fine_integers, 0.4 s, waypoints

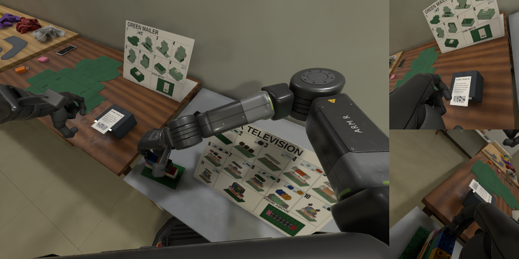R 338 117 142, 3 7 -100, 44 89 8, 46, tips 14 17 124, 24 77 125, 6 78 126, -10 40 66, -21 39 60. L 382 301 281, 0 -1 -100, -100 0 0, 28, tips 16 -17 107, 17 -76 108, 6 -44 74, -10 -40 66, -21 -39 59. Base. Camera 85 -3 635, 58 -4 -81, -7 -100 0
33806,11693,14183,7106,30440,1182,4581,1429,1666,12392,2363,7735,12508,570,7758,12556,-1007,4000,6584,-2089,3875,5965,38197,30123,28142,22191,-22147,37,2755,1596,-1749,10695,1661,-7641,10766,611,-4367,7408,-992,-4017,6588,-2127,-3863,5921,0,0,0

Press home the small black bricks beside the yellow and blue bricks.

33745,11274,12429,7139,30601,-105,4573,1504,1642,12485,2337,7698,12508,670,7733,12534,-1017,4101,6590,-2106,3926,5949,38076,30155,28156,22191,-22151,32,2843,1593,-1769,10697,1680,-7722,10752,612,-4379,7355,-992,-4007,6553,-2057,-3875,5866,-48,41,-1
